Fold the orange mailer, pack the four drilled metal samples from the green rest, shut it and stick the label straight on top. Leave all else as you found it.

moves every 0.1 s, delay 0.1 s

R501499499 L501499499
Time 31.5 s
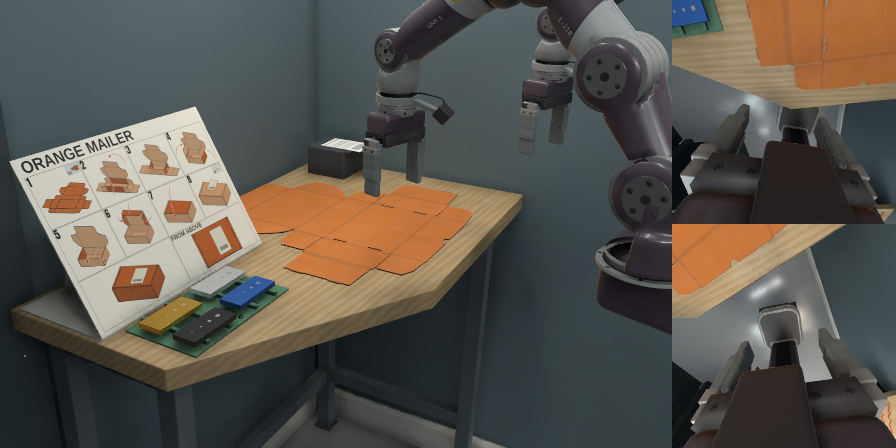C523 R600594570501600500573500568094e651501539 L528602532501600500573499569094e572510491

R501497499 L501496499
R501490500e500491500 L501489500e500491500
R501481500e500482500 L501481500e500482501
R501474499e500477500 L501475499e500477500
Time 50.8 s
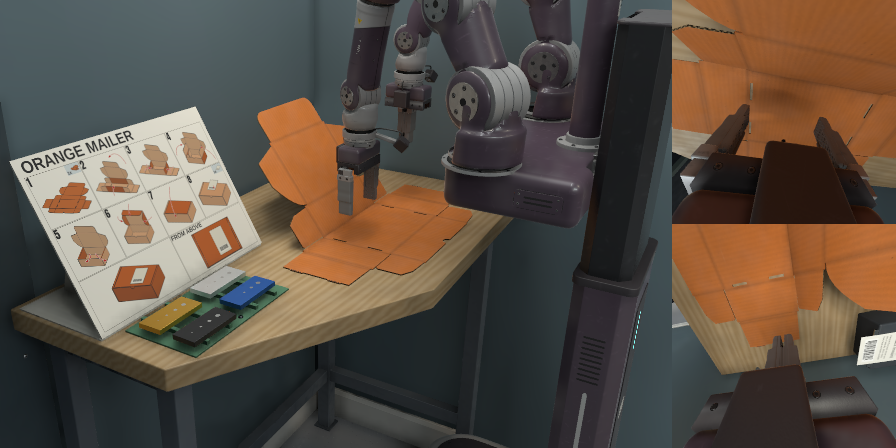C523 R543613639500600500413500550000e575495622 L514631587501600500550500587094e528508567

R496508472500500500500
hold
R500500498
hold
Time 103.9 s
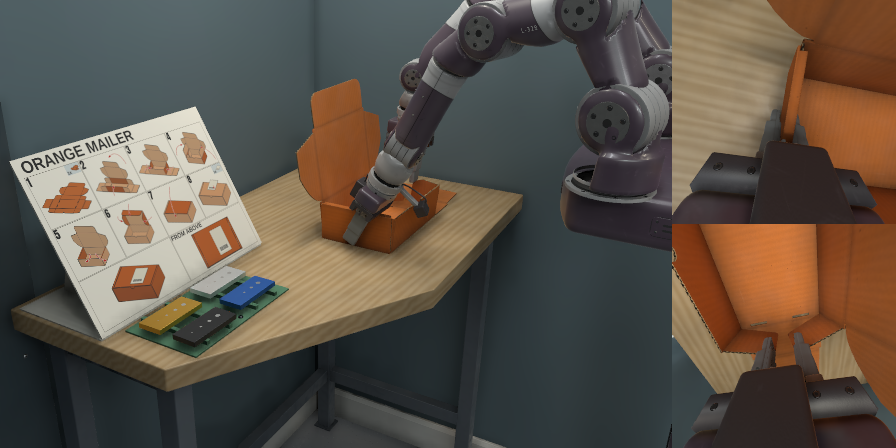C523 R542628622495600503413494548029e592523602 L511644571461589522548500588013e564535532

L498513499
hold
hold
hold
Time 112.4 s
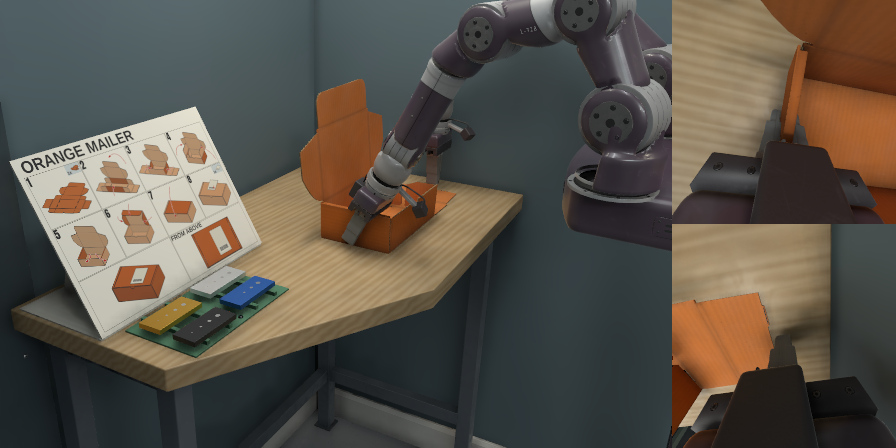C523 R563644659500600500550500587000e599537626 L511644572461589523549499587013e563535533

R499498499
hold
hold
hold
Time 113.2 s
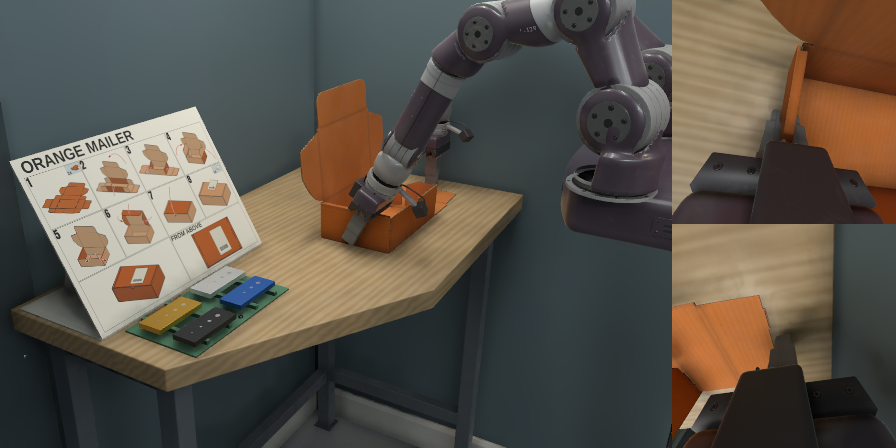C523 R562645659501600500550500587000e598538626 L511644572461589523549499587013e563535532

R498504497
hold
hold
R498503496
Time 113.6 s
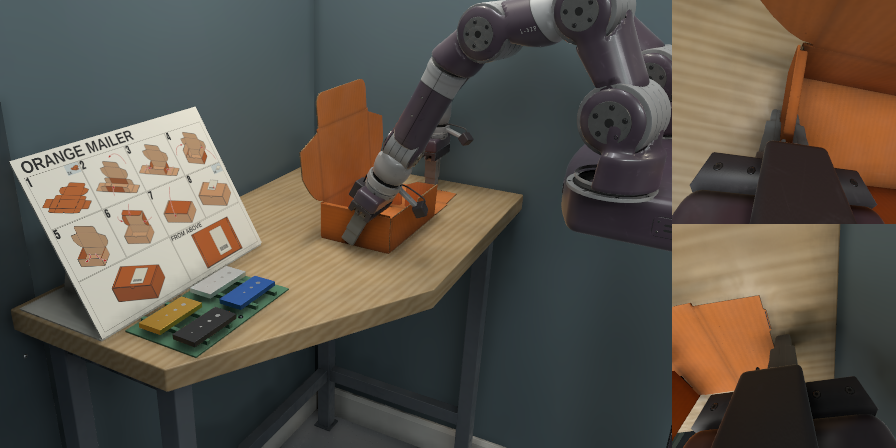C523 R562646658501600500550499587000e598540626 L511644572461589523549499587013e563535533

R496502494
R496501492
R495501493
hold
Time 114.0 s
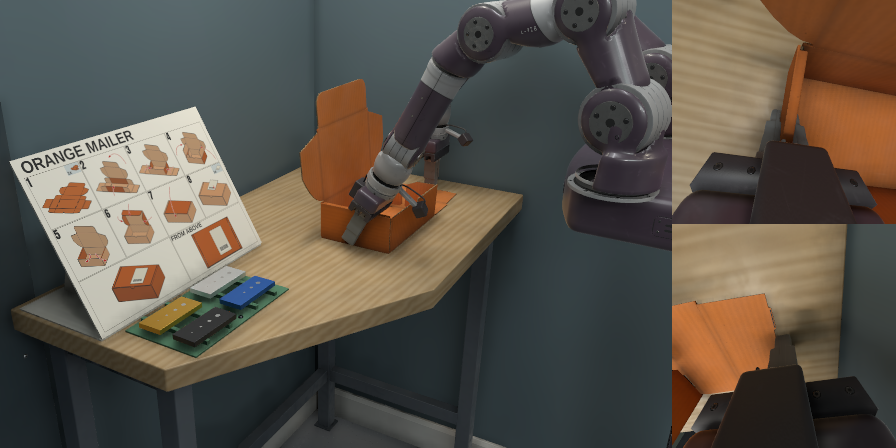C523 R562646657501600501550499587000e597539625 L511644572461589523549499587013e563535533

hold
R497500496
hold
hold
R498496496502500499500
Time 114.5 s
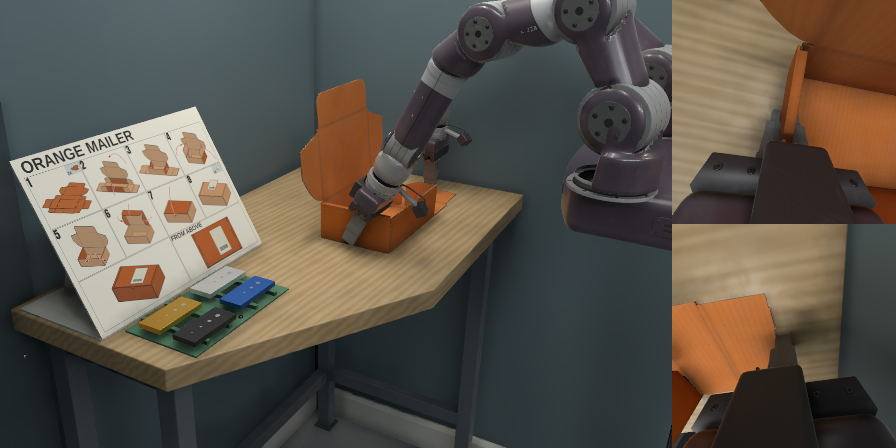C523 R561646657501600501550499587000e597539624 L511644572461589522549500587013e563535532

R498490496506500497500
R498484494510500494500
R497481492512500493500
R496481490513500492500
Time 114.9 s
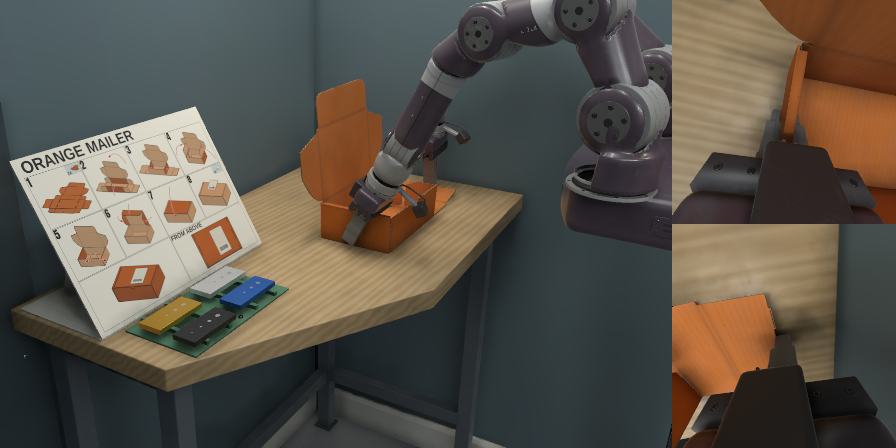C523 R561643657506599510549488586000e596536621 L511644572461589522548500587013e563535532

R494481489513500492500
R493481487514500492500
R492482486513501493500
R490485484508500495500
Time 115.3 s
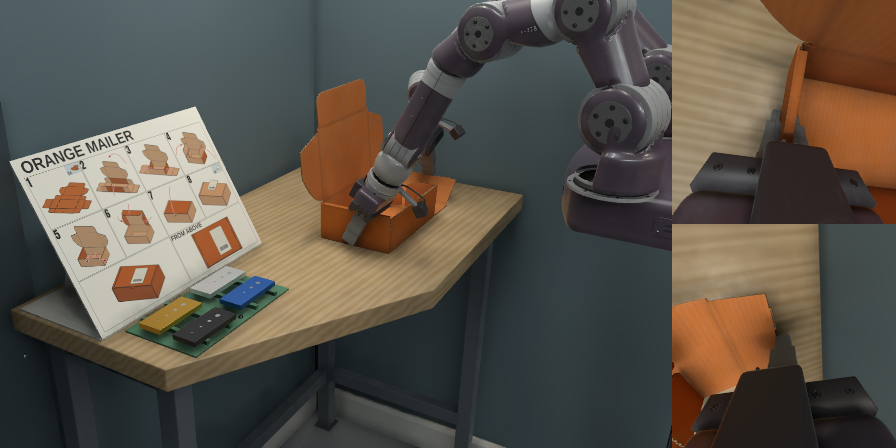C523 R560635654518594530546465581000e592533612 L511644572461589522549500587013e563535533

R499505503497499501500 L497501500500500500500
hold
L497501503
hold
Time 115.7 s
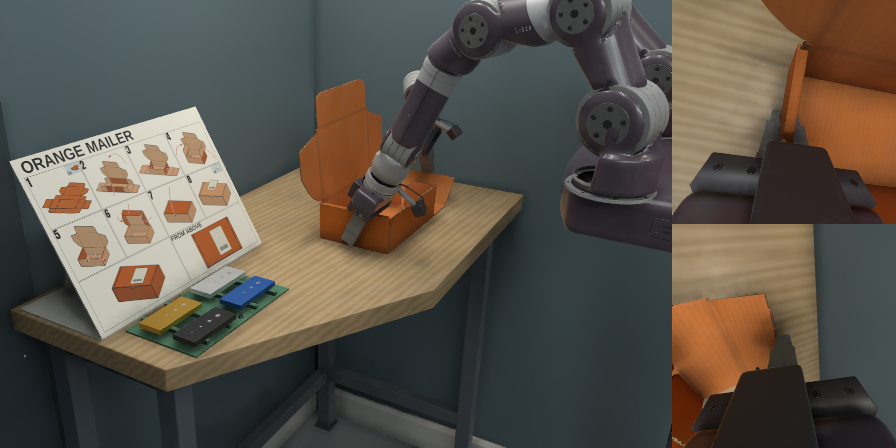C523 R559634653520592534545461580000e592533610 L511644571462590522549499587013e561534533

hold
hold
R500501497500501500500 L500503501
R500501495501501500500 L500505501
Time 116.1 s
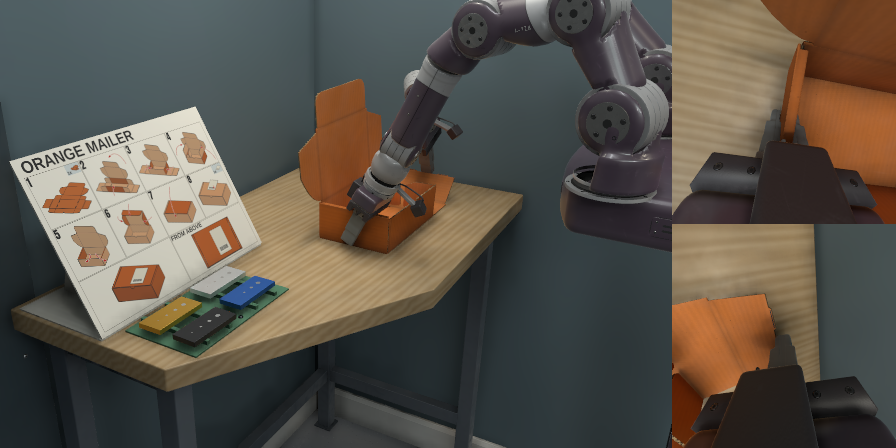C523 R559634654519592533545462581000e592532610 L510644571462590522549500587013e562534533

R499496491502501500500
R497491488503500499500
R494489486
R494490487499500500500
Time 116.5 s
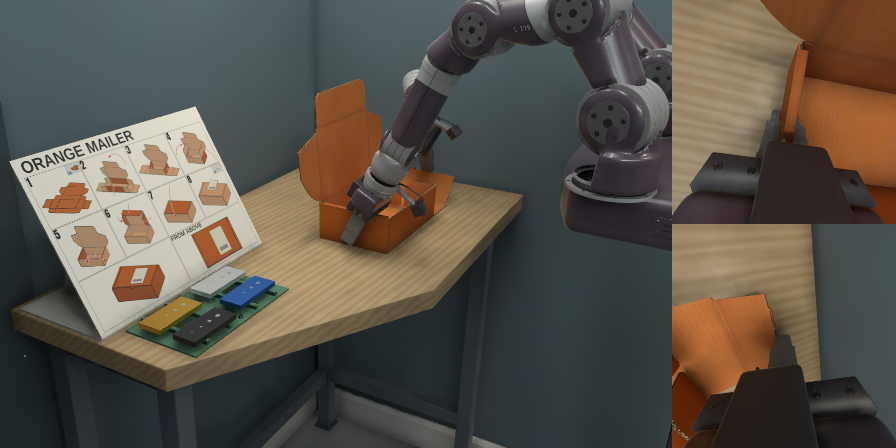C523 R558632652520591536546459579000e591531608 L510644571463590521549500587013e561534534

R502494502492500504500
R511501517486500508500
R514512524483500510500
R512524520482500510500
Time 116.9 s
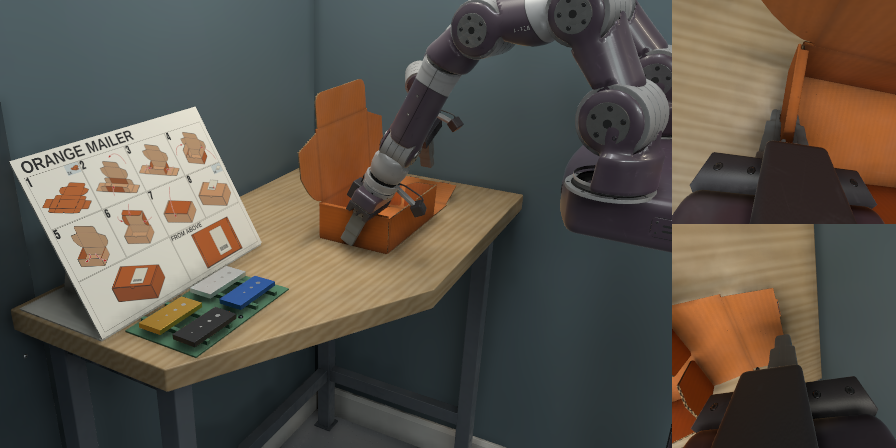C523 R559629652515595528548468582000e594528611 L510644571463590522549499587013e561534534

R506531511483500510500
R502531503484500510500
R499519499490500507500
hold
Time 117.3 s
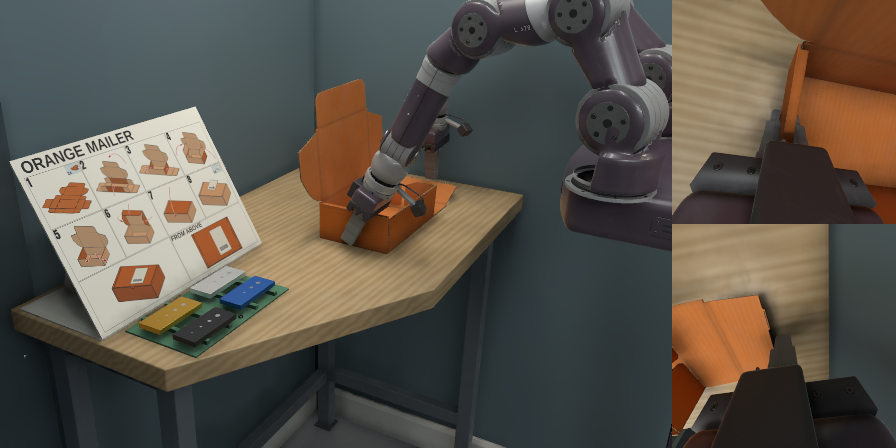C523 R562641657502600503550496586000e598535624 L510644571463590522549500587013e561534534

hold
hold
hold
hold
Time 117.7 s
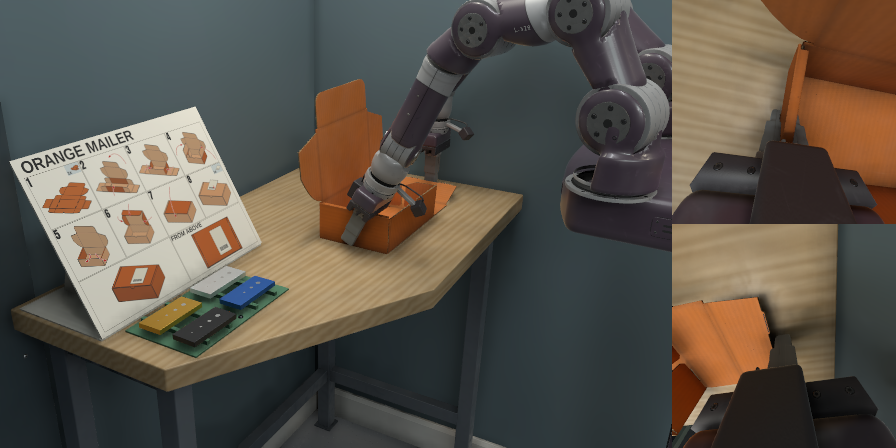C523 R561643657499600500550500586000e599536625 L510644571463590522549500587013e561534534

R502500499
hold
hold
hold
R501506499
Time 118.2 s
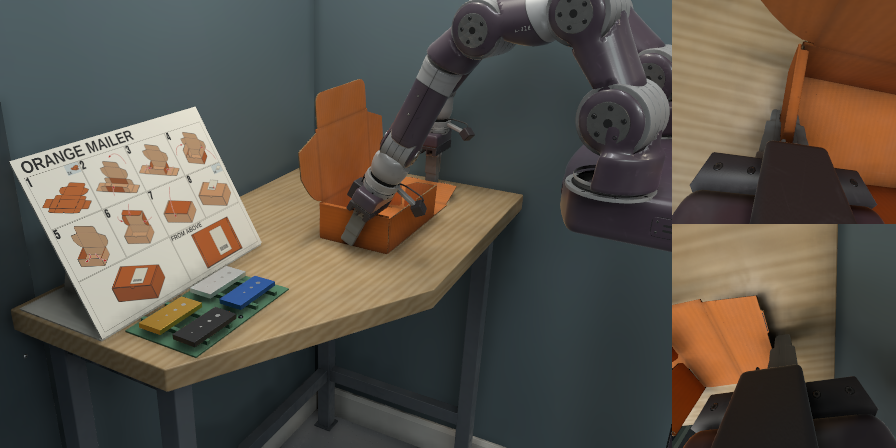C523 R562643657499600500550500586000e599536625 L510644571462590522549500587013e561534534

R501511499
R500508497
R498501496
R498492495
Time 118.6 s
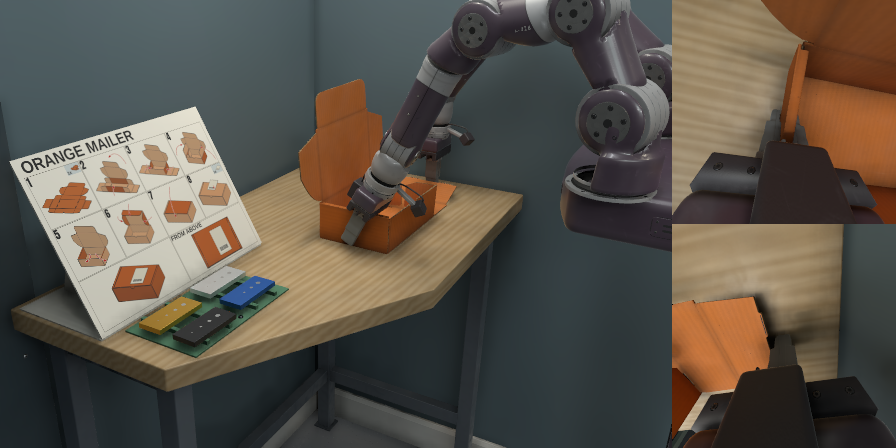C523 R562646657500600500550500586000e598538625 L510644571462590522549500587013e562534534

R497484495
R497479494
R496477492
R493478488
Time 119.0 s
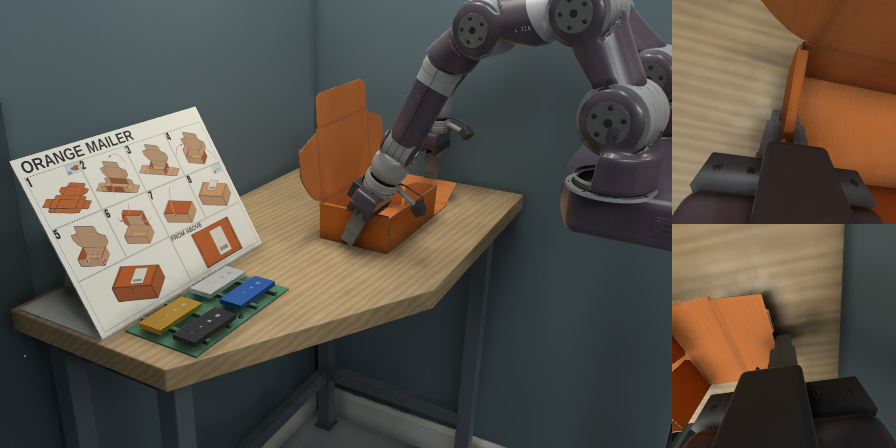C523 R561641655499600500550500586000e599533623 L510644571462590521549500587013e561534534

R490482484
R489489481
R489494479499500500500
R489491480
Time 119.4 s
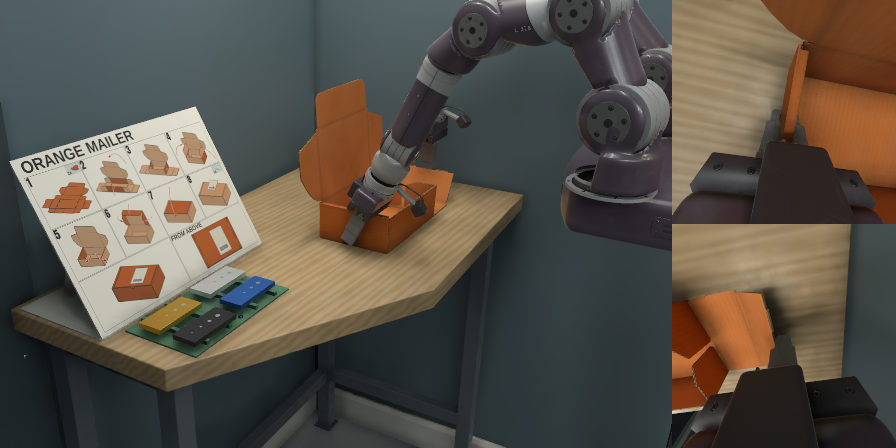C523 R558633649499600501550500586000e598528619 L510644571462590521549500587013e561534534

R489487480
R490483482
R490482482
R488480479
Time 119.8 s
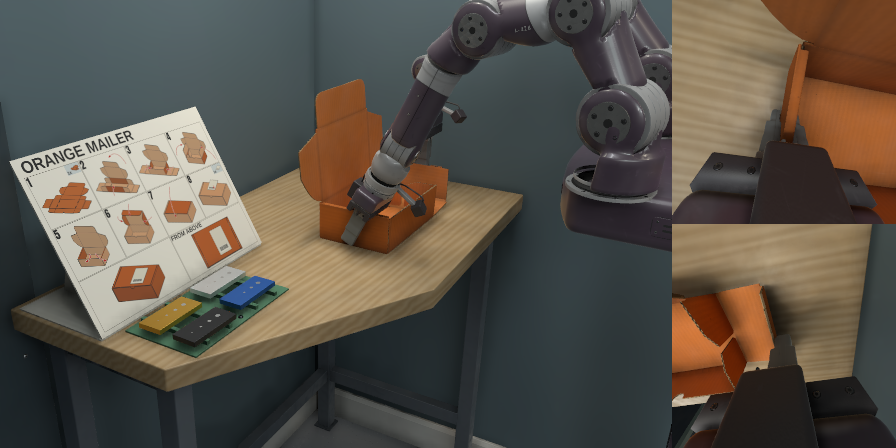C523 R553628642500600500550500586000e597524614 L510644571462590521549500587013e561534534

R486478475500500500518
R484481472
R483488470499500500527
R483499470
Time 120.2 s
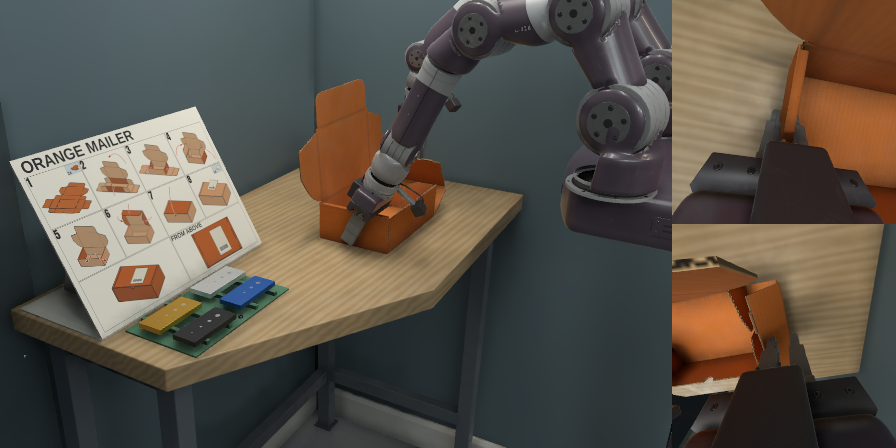C523 R549620633500600500550500586017e596519607 L510644571462590521549500587013e561534534

R484508474499500500525
R490515484
R496520494501500502518
R498525497503500506500
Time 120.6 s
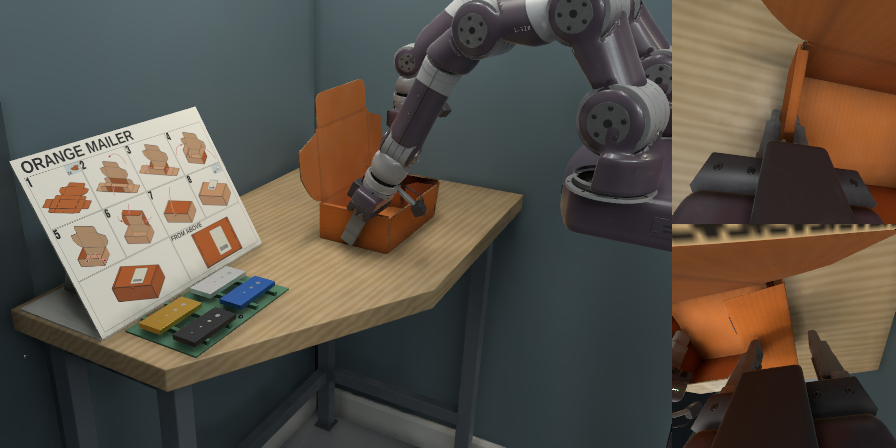C523 R542622622500600499550500587066e592521602 L510644571463590522549499587013e561534534

R496526496506500509496
R495525496508499513500
R495522498510499515484
R497519500511500516500
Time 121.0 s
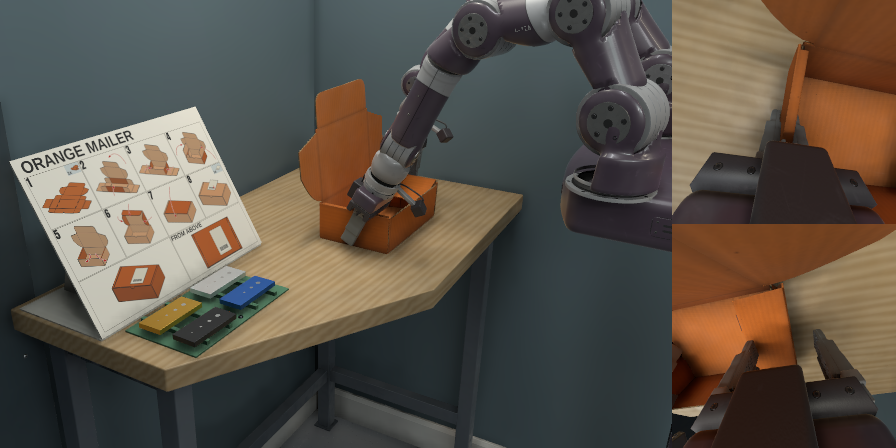C523 R540632620488599507550500587080e591524600 L510644571462590522549499587013e561534534

R500523504511500515481
R498516504509500515500
R499510502507500513488
R501507502505500507500
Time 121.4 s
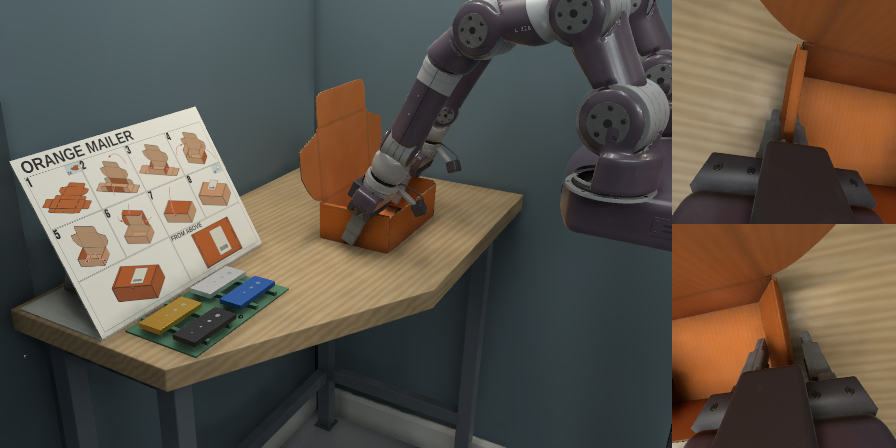C523 R538639621468593518550500587048e597530596 L511644572463590522549499587013e562534534

R503505503
R502503503501500500500
R502502502
hold
